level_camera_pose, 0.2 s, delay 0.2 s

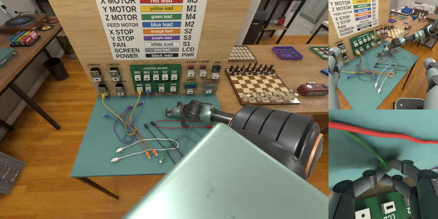R 38 667 518, -42 73 54, -88 -19 -43, 0, tips 0 -6 143, 12 17 147, -12 1 141. L -353 192 114, 70 29 65, 68 0 -73, 126, tips 0 75 145, 12 -74 147, -12 -74 147. Base. Camera 687, 0 78 62, 100 0 0
R509667380458573554412481457000t500500500i500500500m500500500 L412548278570529565568500427126t500500500i500500500m500500500 B500500500

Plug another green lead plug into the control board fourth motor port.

R505654381462573557408476468000t500521487i500469486m500496498 L412548279
